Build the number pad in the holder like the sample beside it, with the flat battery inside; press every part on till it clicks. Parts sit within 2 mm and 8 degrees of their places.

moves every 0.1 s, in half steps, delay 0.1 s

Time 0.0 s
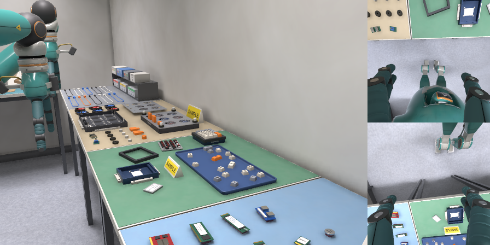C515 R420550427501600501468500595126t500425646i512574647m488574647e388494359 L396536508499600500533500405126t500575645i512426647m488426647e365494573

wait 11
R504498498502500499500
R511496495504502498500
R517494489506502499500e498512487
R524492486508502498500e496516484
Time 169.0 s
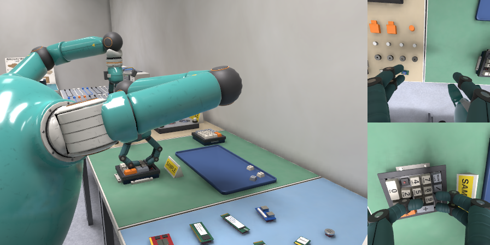C515 R471592482513599506592485535026t500477631i512521631m488520630e527526438 L439560548500600500540500408098t500558645i512443646m488443647e367515563

R587478481497436504500t500496502
R600486481498430505500t500504496e526496373
R603496482497428504500t500506495e515500383
R603500482496426502500t500505495e506502396
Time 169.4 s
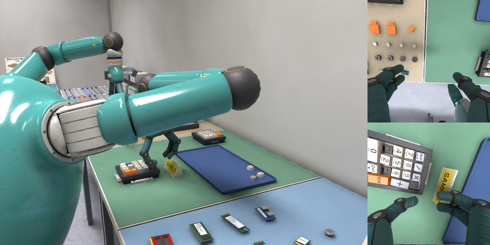C515 R490588478508599509567488573031t500474633i512522631m488521631e533526412 L439559548500600500540500408098t500558645i512443646m488443647e367515562

R603500482495426503500
R605500481495426503500
R607500482496424500500
R610500483496422500500
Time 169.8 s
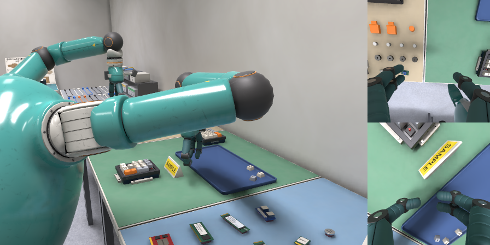C515 R513588474501600508519492598027t500477629i512522631m488521631e532526396 L439559548500600500540500408098t500558645i512443646m488443647e367515563

R612500482493420499500
R614502481495418498500
R615506480496416497500e501504502
R612510482496418496500e502502508
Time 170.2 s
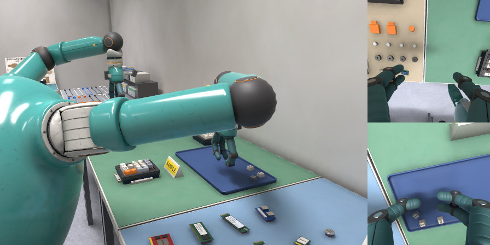C515 R538589470498600503460496592027t500477629i512522631m488521631e532528393 L439559548500600500540500408098t500558645i512443646m488443647e367515563

R579526487496432496500
R542542495498450496500
R517532498498474496500
hold
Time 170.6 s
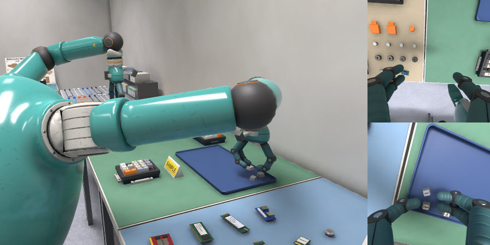C515 R553595467499600500424499565027t500477629i512522631m488521631e533531395 L439560548500600500540500408098t500558645i512443646m488443647e367515563

hold
hold
R501512502t500502500i500497500m500497500
R502522504t500504500i500495500m500495500
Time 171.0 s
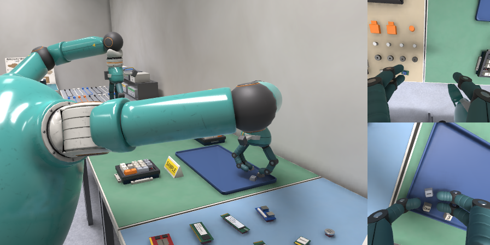C515 R553595467500600500424500564027t500477629i512522631m488521631e533531396 L439560548500600500540500408098t500558645i512443646m488443647e367515563

R502520504i500495500
R501512502t500504500i500495500m500495500
R498506501t500503500i500495500m500495500
Rt500503500i500495500m500495500
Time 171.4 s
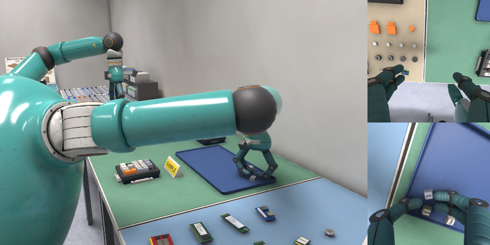C515 R553599467500600500424500565017t500482630i512516631m488516631e533532396 L439560548500600500540500408098t500558645i512443646m488443647e367515563

R500500500t500503500i500495500m500495500
Rt500504500i500496500
Rt500504500
Rt500500499i500499499
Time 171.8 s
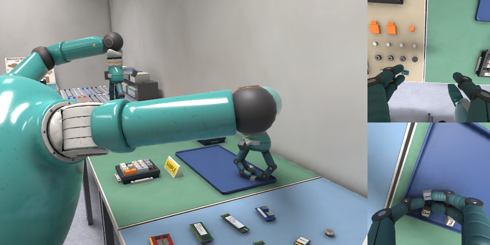C515 R553599468500600500424500565009t500485630i512512631m488511631e533532396 L439560548500600500540500408098t500558645i512443646m488443647e367515563

Rt500501498i500497498m500499499
R500496500500502500500t500502498m500498499
R494470501500504500500t500504498i500496498m500497499
R481444503500508500500
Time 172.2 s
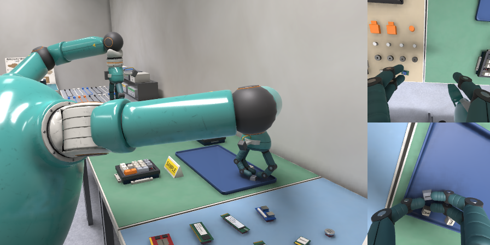C515 R553597468500600500425500566008t500485629i512511631m488509630e533531396 L439560548500600500540500408098t500558645i512443646m488443647e367515563

R442448509500514500500
R403464515500522500500
R382482519500526500500i500495498
R377494519500526500500e501492520
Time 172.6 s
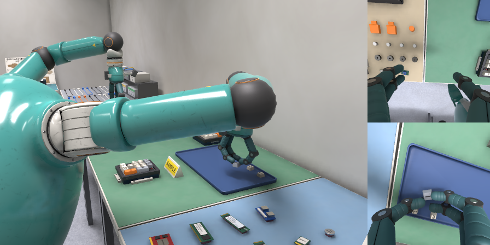C515 R534588471500600500435500576007t500485630i512512631m488507629e532528396 L439560548500600500540500408098t500558645i512443646m488443647e367515563

R377500522500526500500e503492532
R374500521499526503500e503492546
R376500520499526503500
R376500520500526500500
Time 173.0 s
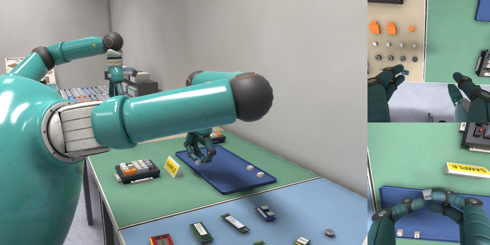C515 R506588475500600500451500587007t500485630i512512631m488507629e533527405 L439560548500600500540500408098t500558645i512443646m488443647e367515563

R378500521500526500500
R384502518501526502500
R407508515501520502500
R436514510499514503500
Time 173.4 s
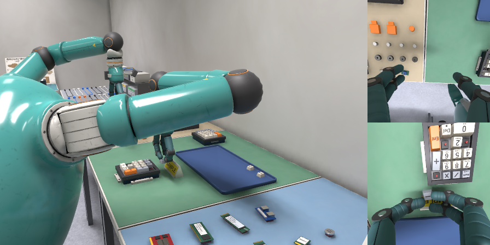C515 R482589479501600500467500594007t500485630i512512631m488507629e531527423 L439560548500600500540500408098t500558645i512443646m488443647e367515563

R467510505499508503500
hold
hold
R502500499500500500500
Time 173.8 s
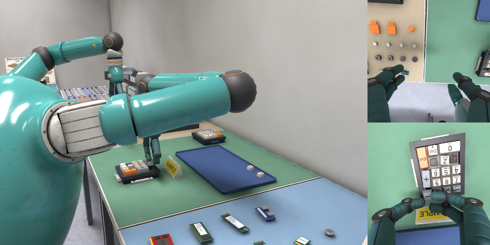C515 R477590479500600500470500595007t500485630i512512631m488507629e531528427 L439559548500600500540500408098t500558645i512443646m488443647e367515562

hold
R499504503500502500500
R497508504e496496506
R498512501500502500500
R500510500
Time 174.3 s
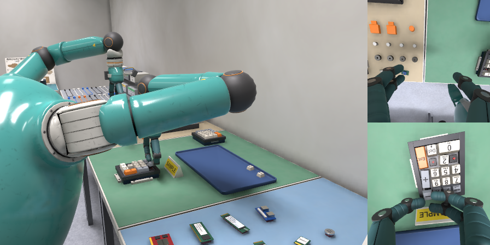C515 R477591480500600500471500596007t500485630i512512631m488507629e531528428 L439560548500600500540500408098t500558645i512443646m488443647e367515563

R500506500
hold
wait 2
R500502500t500501500i500497499
R500504500t500499500i500499500
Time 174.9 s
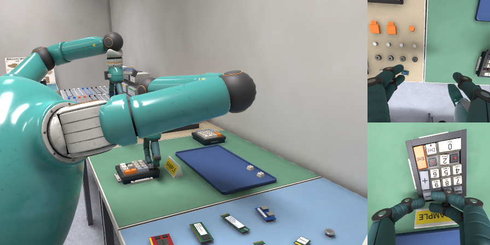C515 R477592480500600500472500596007t500485630i512512631m488507629e531529428 L439559548500600500540500408098t500558645i512443646m488443647e367515563

R500504500500502500500t500498500i500502500m500502500
Rt500497500i500504500m500503500
Rt500496500i500505500m500505500
Ri500506500m500508501
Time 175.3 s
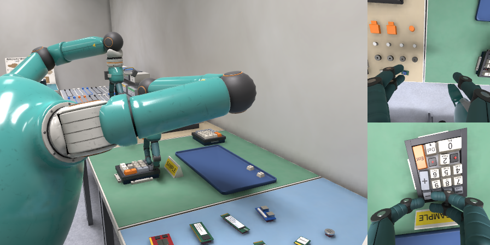C515 R477593480500600500472500596011t500483630i512513631m488509629e531529428 L439560548500600500540500408098t500558645i512443646m488443647e367515563

Rt500499500i500505500m500507501
Rm500505501
R498498501503500501500i500501500
R497492504508500503500
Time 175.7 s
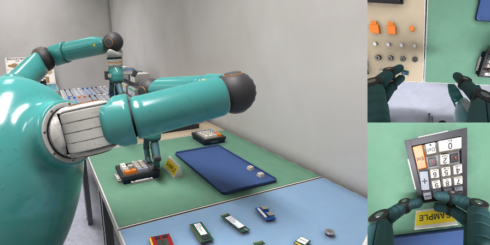C515 R477593480500600500472500596019t500481630i512518631m488516630e531529428 L439560548500600500540500408098t500558645i512443646m488443647e367515563

R493490508515500504500i500499500m500501500
R487494513521500505500
R484502517521500505500
R488516513
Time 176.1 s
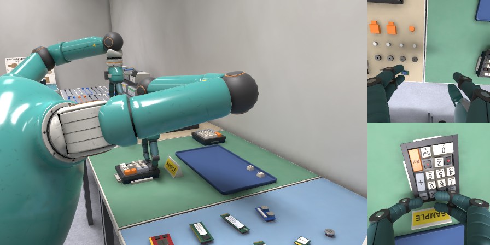C515 R475592483497599512473487595019t500481630i512518631m488517630e532529424 L439560548500600500540500408098t500558645i512443646m488443647e367515563

R496526506504500503500
R499530503
R501530502
R499528503t500495506
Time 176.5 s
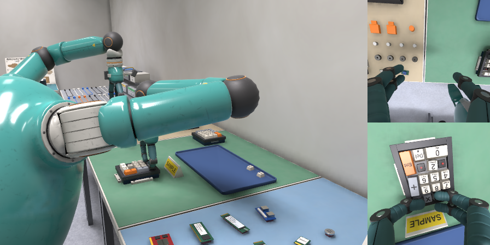C515 R474594484496599516473484595015t500485625i512517630m488517630e532531425 L439559548500600500540500408098t500558645i512443646m488443647e367515562

Rt500494507
Rt500494508
Rt500493509
R502520499500502500500t500488510i500505501m500504500
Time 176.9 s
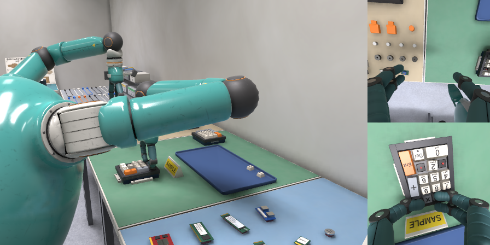C515 R474594484496599515472484595016t500484624i512517630m488517630e532531425 L439559548500600500540500408098t500558645i512443646m488443647e367515563

R504500500500510500500t500486510i500506501
R518482500500528500500t500485510
R547474499498558501500t500485508i500501500
R573474499498584501500e504476458
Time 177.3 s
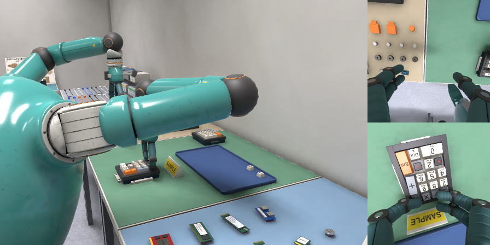C515 R477591484498599515487485598031t500473633i512522631m488521631e532529423 L439560548500600500540500408098t500558645i512443646m488443647e367515563

R589484500496598500500t500504497e504478458
R597494501494602501500t500508495
R599500502495604503500t500508495
R599502502496604502500
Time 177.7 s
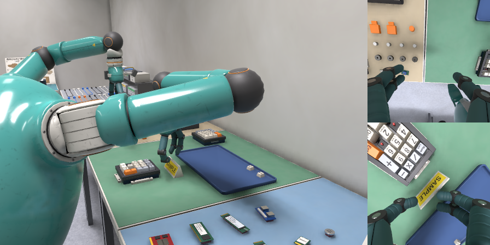C515 R497588484506599509557489581030t500475632i512522631m488521631e533526415 L439559548500600500540500408098t500558645i512443646m488443647e367515563

R599500502496604502500
R601500501497606504500e500498487
R599500502498606505500e500496487
R602498503500604504500e500500496
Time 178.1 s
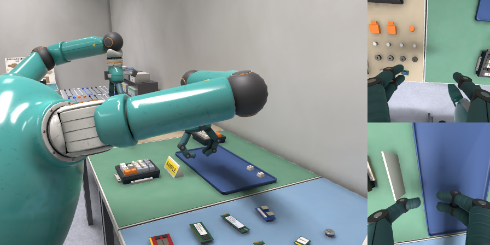C515 R519588484506600501599494515027t500477630i512522631m488521631e533526411 L439559548500600500540500408098t500558645i512443646m488443647e367515563

R601500501502604504500e501504497
R599502502501604502500e501506502
R598510500502602504500e501508506
R586518502504596503500
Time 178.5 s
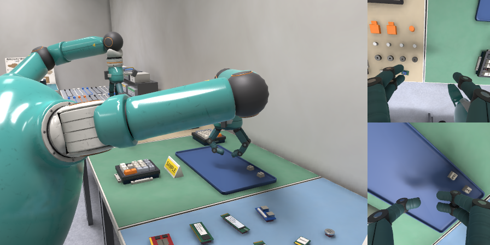C515 R541588485502600498580497440027t500477630i512522631m488521631e533528412 L439559548500600500540500408098t500558645i512443646m488443647e367515563

R556532501503578501500
R527536500502552499500
R509522500501526497500
R503506501
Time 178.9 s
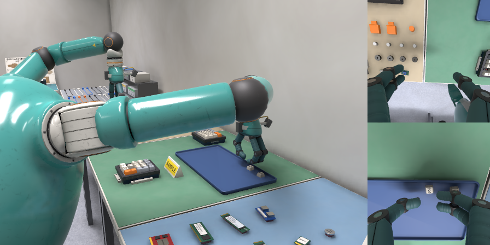C515 R552595485500600500540500408027t500477630i512522631m488521631e533531413 L439560548500600500540500408098t500558645i512443646m488443647e367515563

hold
hold
R499512498500496500500t500503500i500495500m500495500
R498524496501492502500
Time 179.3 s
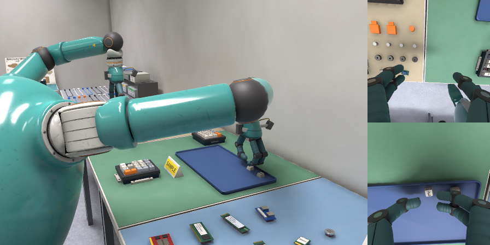C515 R552596485500600500540500408026t500478630i512521631m488521631e534531413 L439559548500600500540500408098t500558645i512443646m488443647e367515563

R499522498t500503500i500495500m500495500
R500512500t500504500i500495500m500495500
Ri500495500m500495500
Rt500504499i500495500m500495500
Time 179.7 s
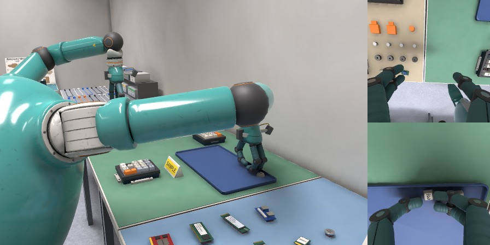C515 R552599484500600500542500409015t500482630i512514631m488514631e534533412 L439560548500600500540500408098t500558645i512443646m488443647e367515563

Rt500504499i500495500m500496500
Rt500504500i500497500m500497500
Rt500504500
Rt500500499i500498499
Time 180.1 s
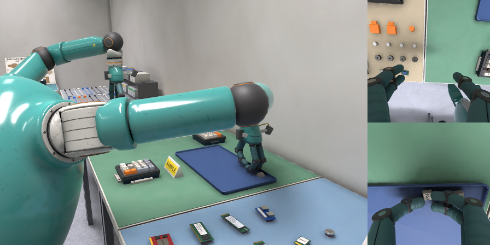C515 R552599484500600500542500409009t500485630i512512632m488510631e534533412 L439560548500600500540500408098t500558645i512443646m488443647e367515563

R500502500t500501498i500496498m500498499
R500498500500498500500
R497476499500490500500t500504498i500495498m500497499
R488454499500478500500
R461450497500450500500e496470487
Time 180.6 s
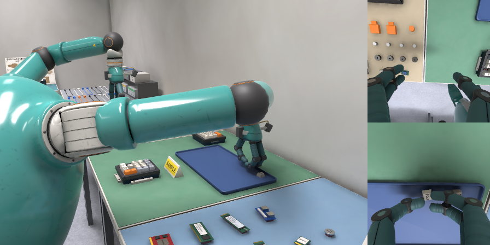C515 R551594484500600500549500413007t500485629i512511631m488507630e534531412 L439560548500600500540500408098t500558645i512443646m488443647e367515563

R431456497500422500500
R408474495500406500500
R394492493500398500500
R391500492500396500500
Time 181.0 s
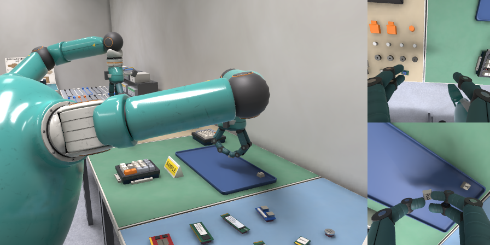C515 R532588483501600500593499463007t500485629i512512632m488507629e533527408 L439560548500600500540500408098t500558645i512443646m488443647e367515563

R388500491499396503500
R386500492499396503500e498492514
R389500493499398503500
R389500493499396503500
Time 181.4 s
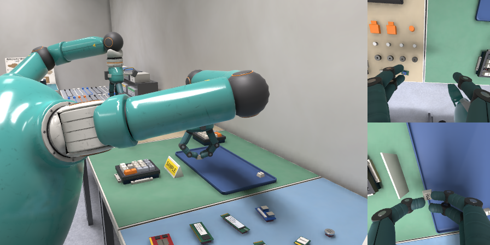C515 R507588481501600500591499540007t500485629i512512632m488507629e533526411 L439560548500600500540500408098t500558645i512443646m488443647e367515563

R389500493499396503500
R389500493501396502500
R389500493501396502500e488502566
R389500493498398501500e485498577
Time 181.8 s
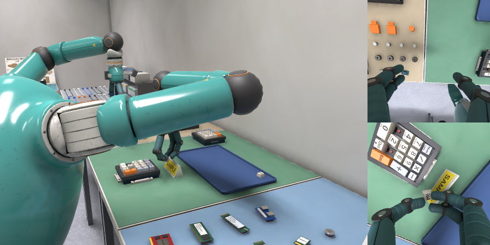C515 R482588480500600500534500594007t500485629i512512632m488507629e531528423 L439559548500600500540500408098t500558645i512443646m488443647e367515562

R396502494498402501500e479502582
R417508495499420503500e479508569
R442512496501442502500
R470508497501470502500t500503499i500494496
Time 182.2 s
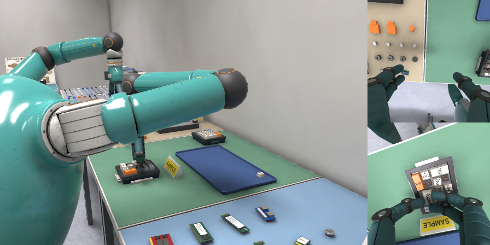C515 R464590478500600500474500597007t500485629i512512632m488507629e527529439 L439560548500600500540500408098t500558645i512443646m488443647e367515563

hold
hold
R501500502500500500500
hold
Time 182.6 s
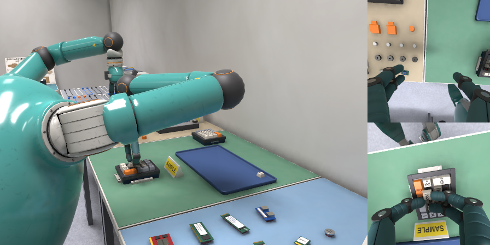C515 R462590478500600500470500596007t500485630i512511631m488507629e526529440 L439559548500600500540500408098t500558645i512443646m488443647e367515563

R498502501
R499506503500496500500
R497510504500490500500
R497510504
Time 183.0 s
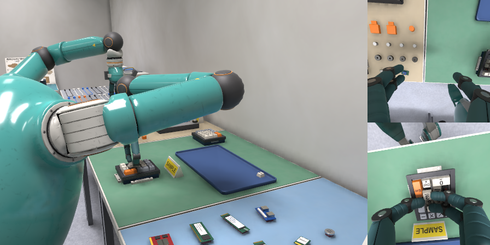C515 R462591479500600500467500594007t500485630i512511631m488507629e526530441 L439560548500600500540500408098t500558645i512443646m488443647e367515563

R498510501
R500506500
hold
hold
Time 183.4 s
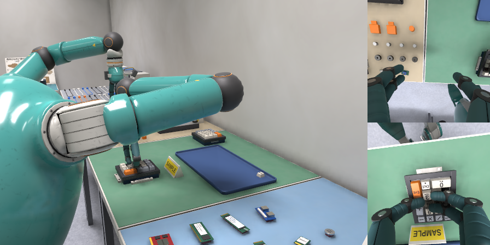C515 R462592479500600500466500594007t500485630i512511631m488507629e526531441 L439560548500600500540500408098t500558645i512443646m488443647e367515563

R500502500t500502499i500498499
R500504500t500501500i500499500
R500504500500502500500t500498500i500502500m500502500
Rt500497500i500503500m500503500
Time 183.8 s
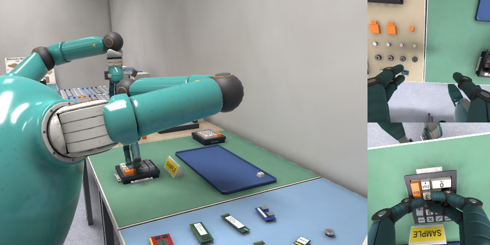C515 R462593479500600500467500594007t500485630i512511631m488507629e526531441 L439560548500600500540500408098t500558645i512443646m488443647e367515563

Rt500495500i500505500m500506500
Rt500496500i500506500m500509501
Rt500497499i500504500
hold
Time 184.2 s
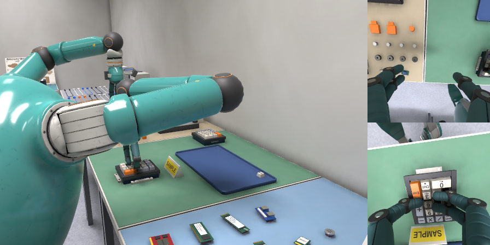C515 R462593479500600500467500594019t500480630i512517631m488515630e526531441 L439560548500600500540500408098t500558645i512443646m488443647e367515563

Rt500500499
R496494502506500504500t500502500m500501500
R494488505513500504500
R487492511519500506500
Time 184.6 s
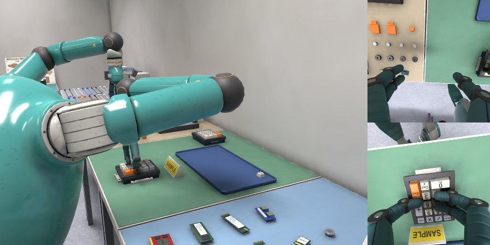C515 R461592480498600505467495594019t500481629i512517631m488517630e527531439 L439560548500600500540500408098t500558645i512443646m488443647e367515563

R483500515521500507500
R488514513514500506500
R495526507
R499528503
